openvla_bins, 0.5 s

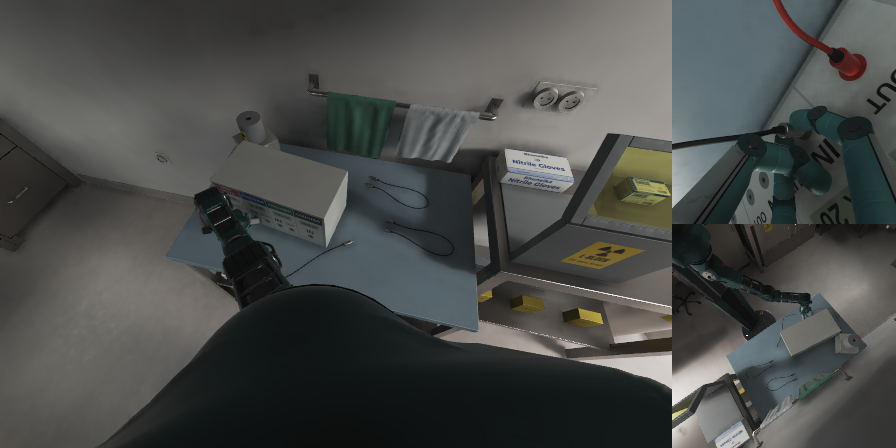R -295 -3 887, 22 -5 97, 31 -94 -12, 21, tips 0 29 105, 13 8 150, -11 6 148. Base. Camera 812, 0 -52 -86

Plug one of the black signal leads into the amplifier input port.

128 127 129 128 128 128 11 128 128 128 128 128 128 128 128 128 128 128 128
